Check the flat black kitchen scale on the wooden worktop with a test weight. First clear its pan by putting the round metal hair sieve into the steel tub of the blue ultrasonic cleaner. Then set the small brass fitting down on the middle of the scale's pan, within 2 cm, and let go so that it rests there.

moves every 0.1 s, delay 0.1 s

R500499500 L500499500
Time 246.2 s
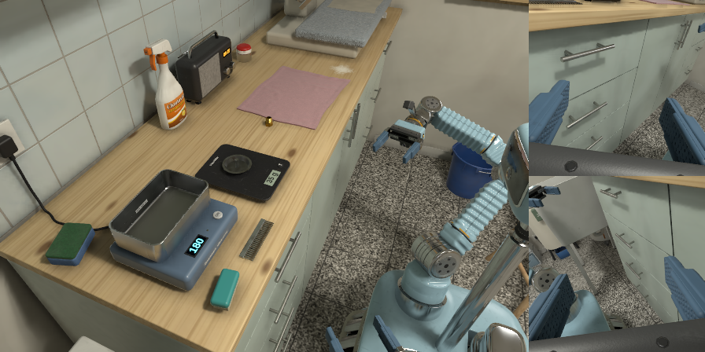C542 R596682480433524430430511571094e691692469 L544681342474516595597505526094e635680308

R500497500 L500497500
R500490499e500492500 L500491500e500492500
R500482499e500483500 L500483499e500483500
R500475499e500477500 L500475499e500477500
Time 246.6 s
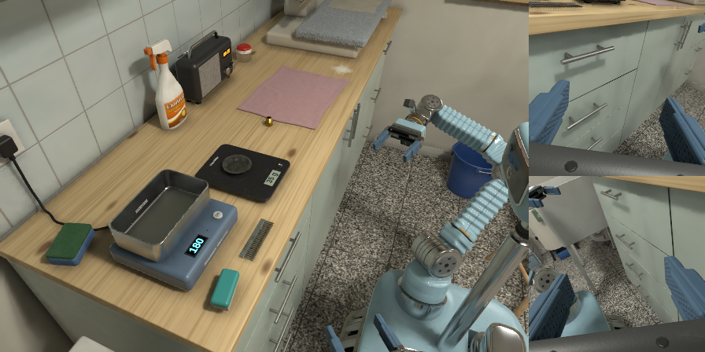C542 R597678480433524430430511571094e691689469 L544677342474516595597505526094e635677308

R500472500e498476500 L500472499e499477500
R500472500e498476500 L500472500e499478500
R499476500e499478500 L500476500e500478500
R499478499e500479500 L500478500e500478500
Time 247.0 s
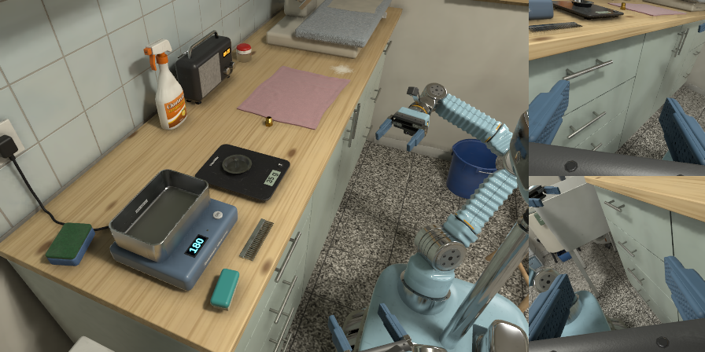C542 R597668480433525430430512571094e691679469 L544667342474517595597505525094e635668308

R500478499e501478500 L500478500e500478500
R500477500e500478500 L500477500e500478500
R500478500e500479500 L500478499e500478500
R500483500e502480500 L500483499e501479500
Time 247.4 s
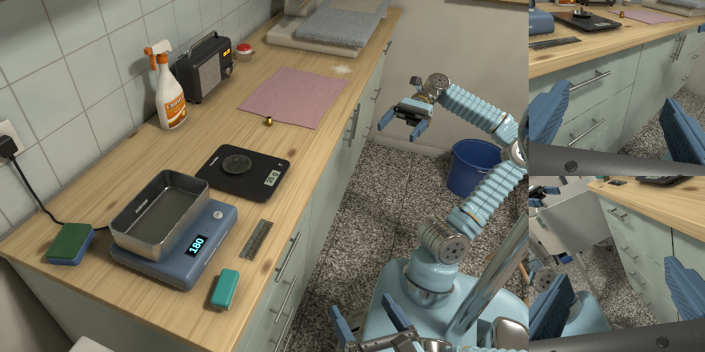C542 R596659480433524430430512571094e691670469 L544658342474517595597505525094e635659308

R500491499e503488500 Le501486499
L500497500
hold
hold
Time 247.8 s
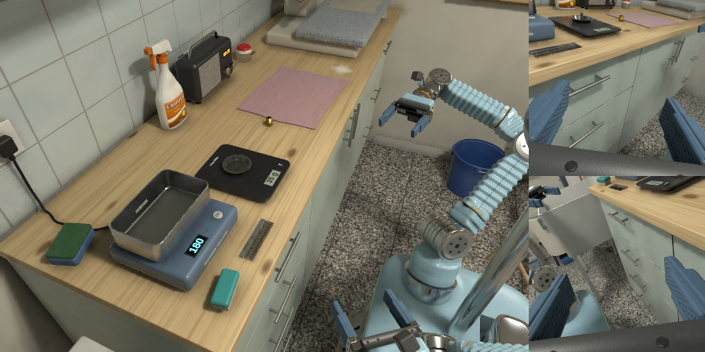C542 R596658480433524430430511571094e692667469 L544656342474516595597505525094e635655308

hold
L490495509498502500500
L479490518495504500500
L468485528492506501500
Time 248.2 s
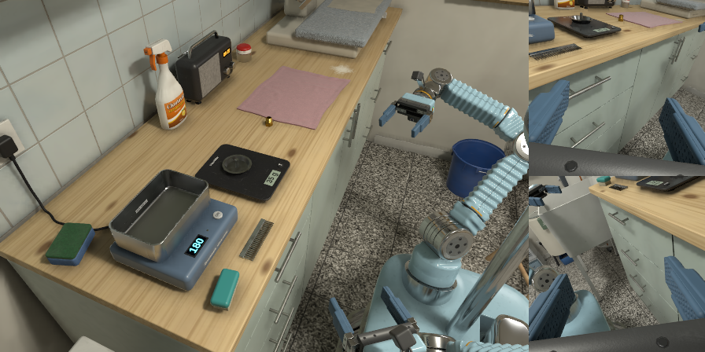C542 R597657480433524430430511571094e692667469 L540654345477520595597506523094e631653308

L464482532491507501500
L462481535491508501500
L461481535491508501500
L461481536491507501500
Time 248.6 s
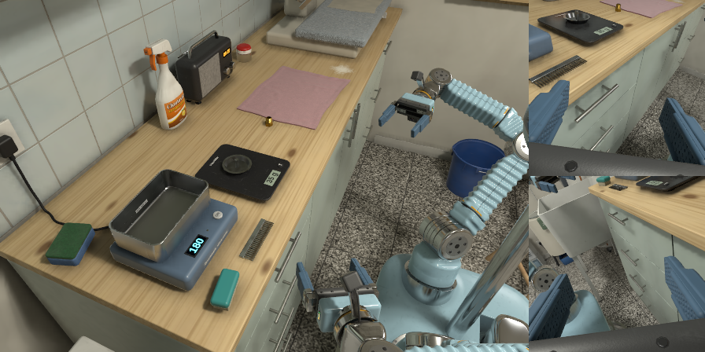C542 R596657480433524430431511571094e692667469 L525647359487532594599509511094e610646308

L461481537491506500500
L462483540491504500500
L464485542492501500500
L467487545493498499500
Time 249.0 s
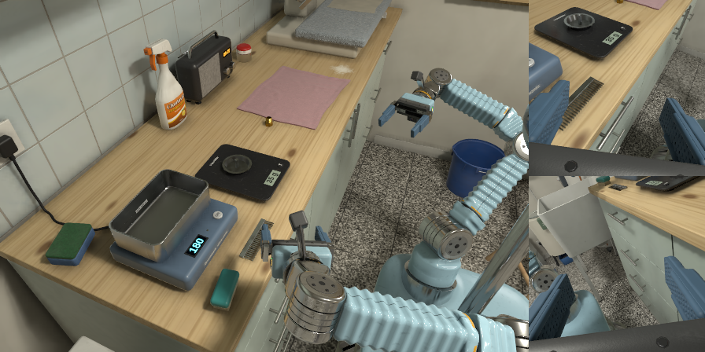C542 R596657480433525430431512571094e692667469 L510641375493545589599510503094e588644314

L469489547493495498500
L472493550494492498500
L475495552495489498500
L479497552496486497500
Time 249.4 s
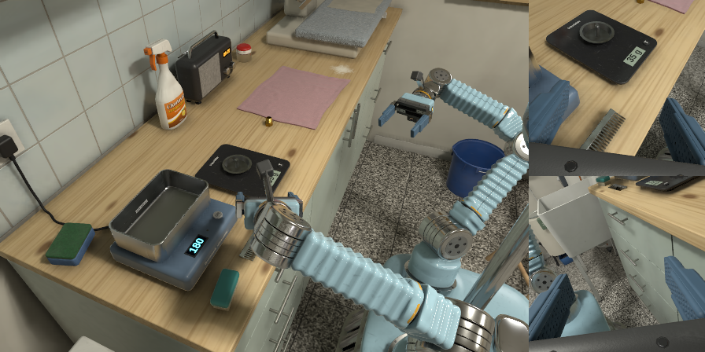C542 R596658480433525430431512571094e692667469 L498639396487554583599507511094e572644321

L482499554497484496500
L484501554497482496500
L485503554497481497500
L486503554497481497500
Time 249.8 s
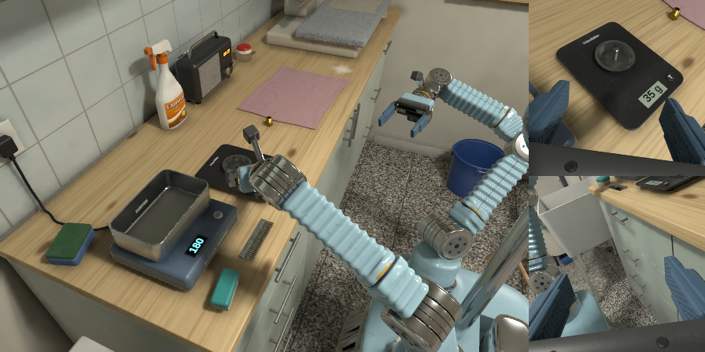C542 R596658480433525430431512571094e692667469 L491640418472559576594502533094e563646333

L487503551498482497500
L490502541498485497500
L493500528499489498500
L496499514500493500500
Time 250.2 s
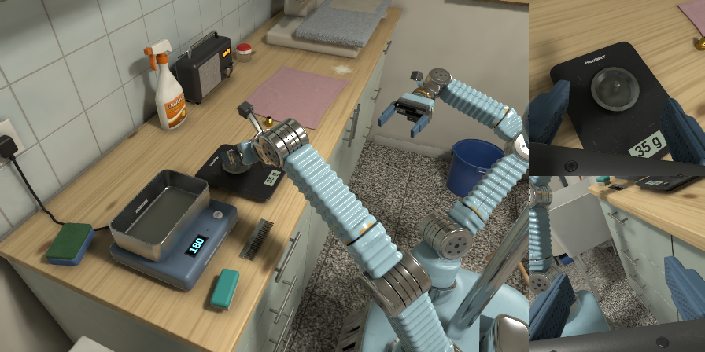C542 R596658480433524430430512571094e692667469 L487641435460563566586500552094e558648349

hold
L500498499
L500498499500500500500
hold
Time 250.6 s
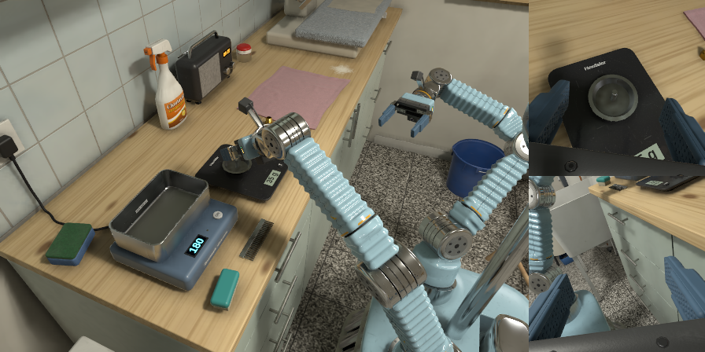C542 R596657480433524430430512571094e692667469 L486641437458563566584500554094e558648351

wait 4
L500498497
L500497496
hold
hold
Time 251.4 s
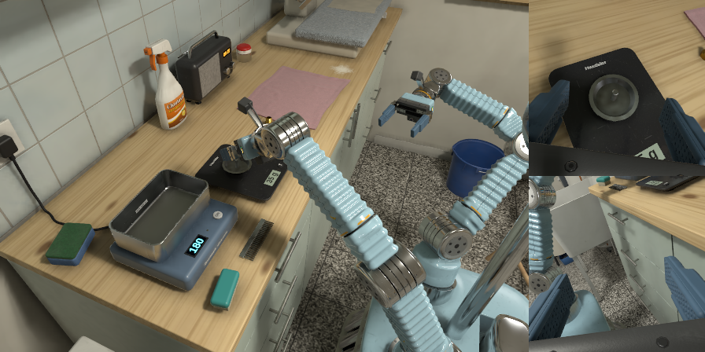C542 R596657480433524430430512571094e692667469 L486641436458563566584500554094e558648351

hold
L497508507499500499460
L493518516499500499460
L489525522498501499460
L490524519498501499460
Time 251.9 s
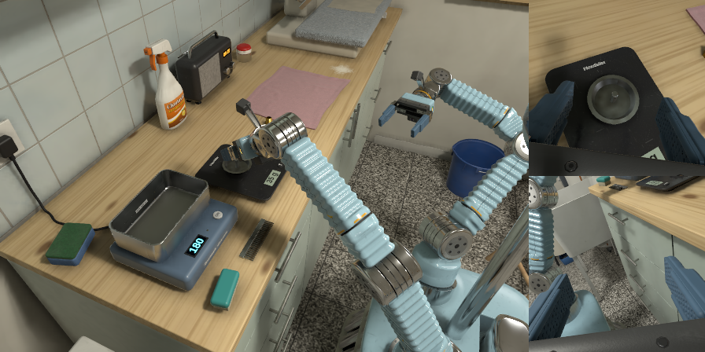C542 R596658480433524430430512571094e692667469 L484646441459564565584500554072e556650354

L492521515499500499470
L495518509
L497516505
L498514503
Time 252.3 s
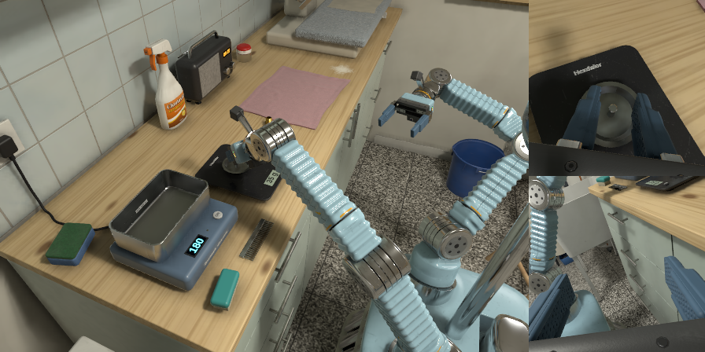C542 R596657480433524430430512571094e692667469 L481655446460566564585500553035e554651356

L499508501
hold
hold
L500498499500500500466
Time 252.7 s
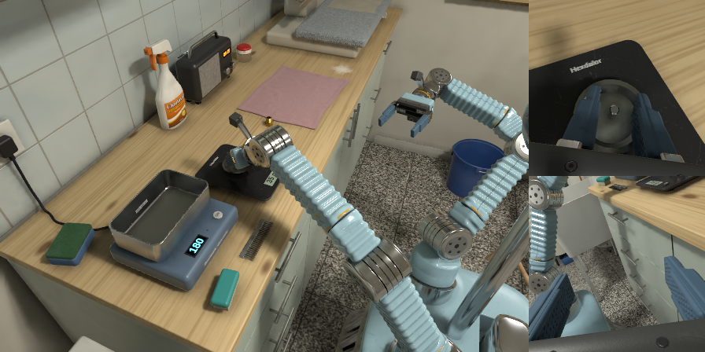C542 R596657480433524430430512571094e692667469 L481658447460566564585500553035e554651356

hold
hold
hold
hold
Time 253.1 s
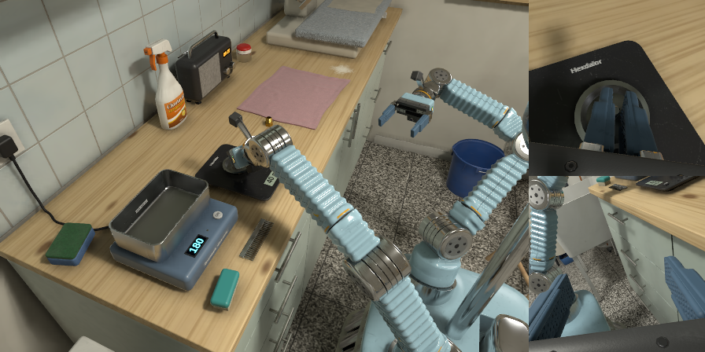C542 R596657480433524430430512571094e692667469 L480658447460566564585500553009e554651356

hold
L501497498
L501489498
L500478498501500501500
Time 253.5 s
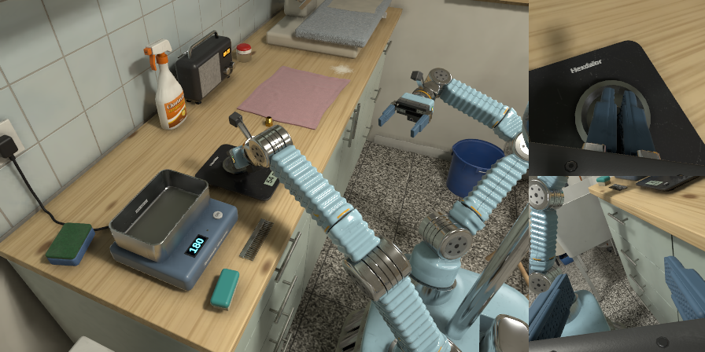C542 R596658480433524430430512571094e692667469 L480658447460566564585500553009e554651356

L498468496503500502500
L496463493506500504500
L495460489509500505500
L494461487510500506500
